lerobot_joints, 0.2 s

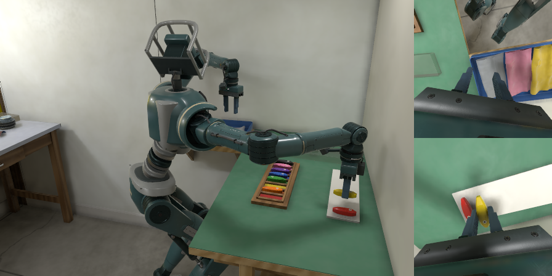R joints 115 80 -114 77 -86 92 -137, 416 -572 65, -1 0 -100, 73 68 -1, 22. L joints 125 34 -95 120 -57 88 -69, 315 88 189, -1 -1 -100, -45 89 0, 45. Torso joints 265. Base. Camera -375 -1331 658, 34 87 -36, 93 -38 -3
{"right_j1.pos": 114.8, "right_j2.pos": 79.8, "right_j3.pos": -114.0, "right_j4.pos": 76.5, "right_j5.pos": -86.1, "right_j6.pos": 92.0, "right_j7.pos": -137.2, "right_grip.pos": 20, "left_j1.pos": 125.4, "left_j2.pos": 34.2, "left_j3.pos": -95.2, "left_j4.pos": 120.3, "left_j5.pos": -57.0, "left_j6.pos": 88.1, "left_j7.pos": -68.8, "left_grip.pos": 41, "t1.pos": 265.5, "forward.pos": 0.0, "left.pos": 0.0, "turn_left.pos": 0.0}

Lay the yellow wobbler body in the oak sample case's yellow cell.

{"right_j1.pos": 117.2, "right_j2.pos": 82.7, "right_j3.pos": -112.1, "right_j4.pos": 83.5, "right_j5.pos": -87.3, "right_j6.pos": 95.9, "right_j7.pos": -132.8, "right_grip.pos": 18, "left_j1.pos": 125.4, "left_j2.pos": 34.2, "left_j3.pos": -95.2, "left_j4.pos": 120.4, "left_j5.pos": -57.0, "left_j6.pos": 88.1, "left_j7.pos": -68.8, "left_grip.pos": 41, "t1.pos": 265.5, "forward.pos": -0.1, "left.pos": 0.1, "turn_left.pos": 0.0}
